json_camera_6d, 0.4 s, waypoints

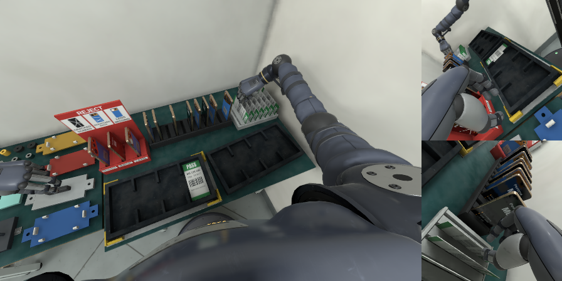R 162 -197 777, -13 31 94, -93 28 -22, 4, tips 15 33 124, 16 60 125, 6 43 74, -10 40 66, -21 39 60. L -475 142 455, 16 46 87, -97 24 5, 28, tips 15 -26 125, 23 -68 125, 6 -68 125, -10 -40 66, -21 -39 60. Base. Camera 674, 0 -52 -85
{"right": {"position": [0.162, -0.197, 0.777], "rotation": [0.332, 0.909, -0.253, -0.935, 0.281, -0.217], "gripper": 0.004, "thumb": [0.015, 0.033, 0.124], "index": [0.016, 0.060, 0.125], "middle": [0.006, 0.043, 0.074], "ring": [-0.010, 0.040, 0.066], "little": [-0.021, 0.039, 0.060]}, "left": {"position": [-0.475, 0.142, 0.455], "rotation": [0.189, 0.854, -0.485, -0.969, 0.242, 0.048], "gripper": 0.028, "thumb": [0.015, -0.026, 0.125], "index": [0.023, -0.068, 0.125], "middle": [0.006, -0.068, 0.125], "ring": [-0.010, -0.040, 0.066], "little": [-0.021, -0.039, 0.060]}, "base": [0.000, 0.000, 0.000]}

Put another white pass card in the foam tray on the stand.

{"right": {"position": [0.160, -0.190, 0.794], "rotation": [0.331, 0.909, -0.253, -0.935, 0.282, -0.213], "gripper": 0.003, "thumb": [0.015, 0.033, 0.125], "index": [0.016, 0.061, 0.125], "middle": [0.006, 0.043, 0.075], "ring": [-0.010, 0.040, 0.067], "little": [-0.021, 0.039, 0.060]}, "left": {"position": [-0.475, 0.142, 0.456], "rotation": [0.189, 0.854, -0.485, -0.969, 0.242, 0.048], "gripper": 0.028, "thumb": [0.015, -0.026, 0.125], "index": [0.023, -0.068, 0.125], "middle": [0.006, -0.068, 0.125], "ring": [-0.010, -0.040, 0.066], "little": [-0.021, -0.039, 0.060]}, "base": [0.000, 0.000, 0.000]}
